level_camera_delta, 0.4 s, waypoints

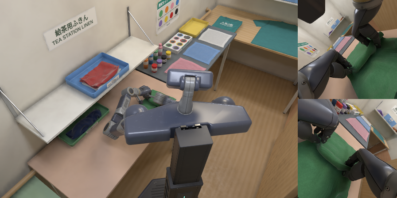R 107 1262 1147, 2 100 4, 41 -5 91, 6, tips 14 28 125, 22 49 125, 4 49 126, -13 47 122, -28 49 109. L 1 1238 1217, 21 93 31, -78 35 -52, 0, tips 16 -38 126, 23 -51 126, 3 -51 126, -13 -47 121, -28 -49 109. Base. Camera 1279, 0 72 69, 100 0 0

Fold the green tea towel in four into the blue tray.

R501505500500500499494t504535487i498484493m500493496r500500500l500501500 L500501501t502466484i496518493m502510495r500500500l500499500 B500500500
